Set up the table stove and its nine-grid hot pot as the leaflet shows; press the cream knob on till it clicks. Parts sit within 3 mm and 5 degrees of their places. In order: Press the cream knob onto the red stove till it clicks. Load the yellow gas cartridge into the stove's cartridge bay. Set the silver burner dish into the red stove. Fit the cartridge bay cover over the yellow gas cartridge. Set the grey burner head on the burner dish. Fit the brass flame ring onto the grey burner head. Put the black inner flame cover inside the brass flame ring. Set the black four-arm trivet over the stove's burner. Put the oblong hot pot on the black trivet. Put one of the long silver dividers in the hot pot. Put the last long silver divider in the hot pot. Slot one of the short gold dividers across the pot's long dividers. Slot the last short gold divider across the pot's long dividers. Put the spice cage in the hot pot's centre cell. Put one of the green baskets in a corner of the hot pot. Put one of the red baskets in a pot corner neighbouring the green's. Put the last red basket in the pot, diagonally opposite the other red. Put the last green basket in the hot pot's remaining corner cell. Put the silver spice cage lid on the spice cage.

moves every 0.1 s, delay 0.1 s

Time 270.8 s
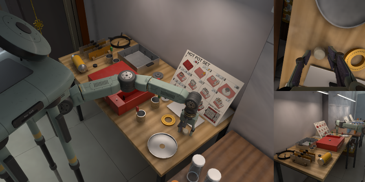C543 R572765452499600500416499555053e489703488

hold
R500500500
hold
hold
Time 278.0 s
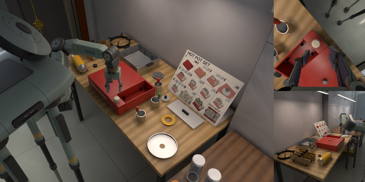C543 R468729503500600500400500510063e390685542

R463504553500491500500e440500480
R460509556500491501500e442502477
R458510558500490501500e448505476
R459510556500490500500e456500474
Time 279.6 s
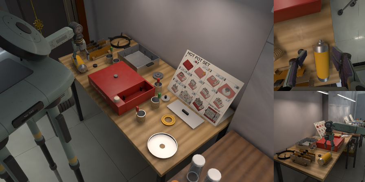C543 R402742595500600498410499457076e347694524

R476513537502494501500
R487510522501496500500
R495506511
hold
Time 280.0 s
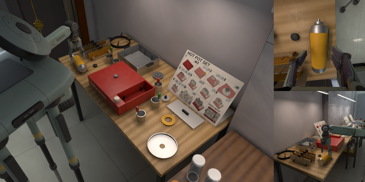C543 R392746607501600498414500450076e351697528

R501501501501500501500
hold
hold
hold
R501511500501500500500
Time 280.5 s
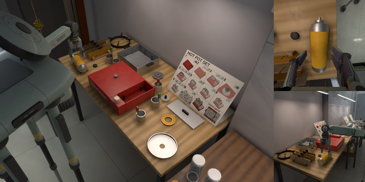C543 R392746608500600499414499450076e352697528

R501521500
R500525499
R500519500
R501511500
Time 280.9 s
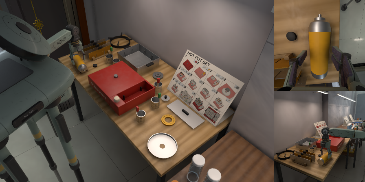C543 R392754608500600500414500450076e351700528

R501504500
hold
R500499500500500500475
R500500500
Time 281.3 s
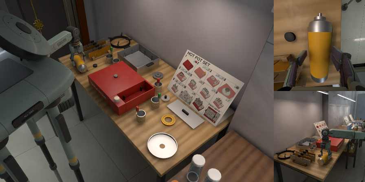C543 R393756608500600500414500450076e351701528

hold
hold
hold
hold
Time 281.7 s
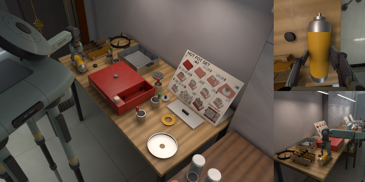C543 R393756608500600500414500450063e351701528

hold
hold
R500488500
R501474499501501500500
R506459496501503500500
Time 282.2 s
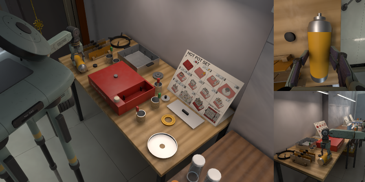C543 R393755608500600500414500450063e351701528

R513453489500505500500
R524459481500509500500
R535469473500513500500
R544480465499516500500
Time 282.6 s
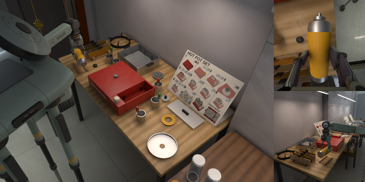C543 R398738604500600501410500456063e351692527

R550486461499518500500
R553491458499520500500
R552495458499520500500
R552497458499520499500
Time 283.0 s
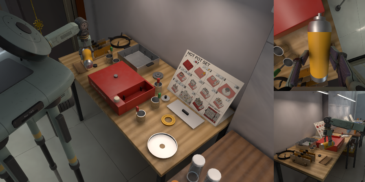C543 R417732589499600501402499479063e353689527

R552498459500519499500
R553499458500520499500
R553499458499520500500
R553499459499520500500
